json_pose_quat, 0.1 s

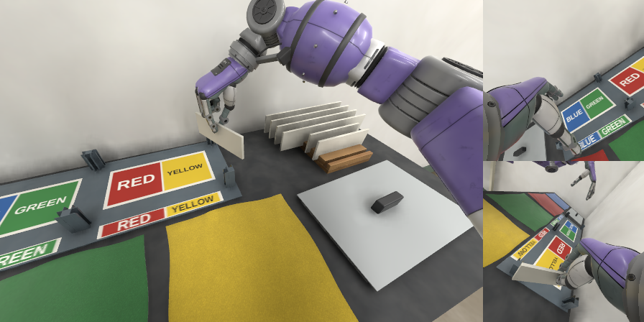R 584 -104 114, 4 7 -100, -4 100 7, 0, tips 16 39 125, 22 53 126, 7 45 63, -10 43 56. L 470 360 228, 0 0 -100, -100 0 0, 96, tips 15 12 123, 21 -106 124, 4 -106 125, -12 -107 122. Base. Head -20 41. Camera 212 -29 334, 71 -26 -66, -34 -94 0
{"right": {"position": [0.584, -0.104, 0.114], "rotation": [0.021, -0.021, 0.999, 0.037], "gripper": 0.000, "thumb": [0.016, 0.039, 0.125], "index": [0.022, 0.053, 0.126], "middle": [0.007, 0.045, 0.063], "ring": [-0.010, 0.043, 0.056]}, "left": {"position": [0.470, 0.360, 0.228], "rotation": [0.000, 0.707, -0.707, 0.000], "gripper": 0.096, "thumb": [0.015, 0.012, 0.123], "index": [0.021, -0.106, 0.124], "middle": [0.004, -0.106, 0.125], "ring": [-0.012, -0.107, 0.122]}, "base": [0.000, 0.000, 0.000], "head": [-0.350, 0.720]}

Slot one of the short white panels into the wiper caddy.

{"right": {"position": [0.584, -0.101, 0.115], "rotation": [0.025, -0.022, 0.999, 0.035], "thumb": [0.021, 0.057, 0.118], "index": [0.020, 0.034, 0.117]}}
